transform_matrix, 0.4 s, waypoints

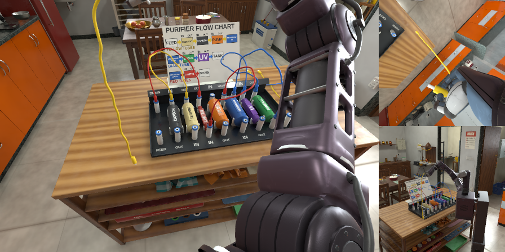R 513 -260 548, 94 -6 -34, -14 83 -54, 3, tips 14 28 90, 15 48 91, 5 38 53, -9 36 47, -19 35 42. Base. Head -41 46. Camera 110 -56 610, 53 -46 -72, -65 -76 0
matrix: -0.313 -0.138 0.939 0.513 -0.556 0.828 -0.063 -0.260 -0.770 -0.543 -0.337 0.548; gripper: 0.003; thumb: 0.014 0.028 0.090; index: 0.015 0.048 0.091; middle: 0.005 0.038 0.053; ring: -0.009 0.036 0.047; little: -0.019 0.035 0.042
base: 0.000 0.000 0.000
head: -0.713 0.798

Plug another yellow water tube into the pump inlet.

matrix: -0.315 -0.139 0.939 0.515 -0.555 0.829 -0.063 -0.260 -0.770 -0.541 -0.338 0.547; gripper: 0.000; thumb: 0.017 0.047 0.079; index: 0.020 0.030 0.078; middle: 0.005 0.037 0.053; ring: -0.009 0.037 0.047; little: -0.018 0.035 0.042
head: -0.711 0.798
